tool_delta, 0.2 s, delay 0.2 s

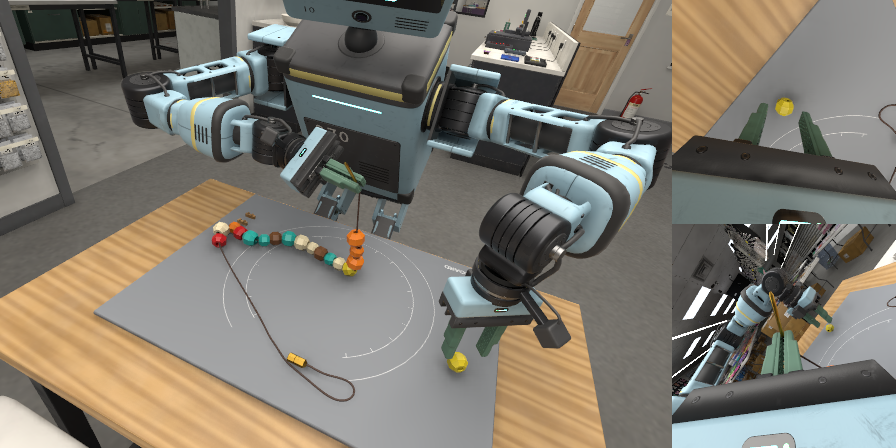R 63 274 527, 75 -1 -66, -50 64 -58, 4. L 239 422 338, 1 100 1, -99 1 -14, 45. Base. Camera 475, 6 56 83, 99 -11 0

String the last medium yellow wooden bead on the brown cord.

R500500500500500500497 L501501501500501500500 B500500500
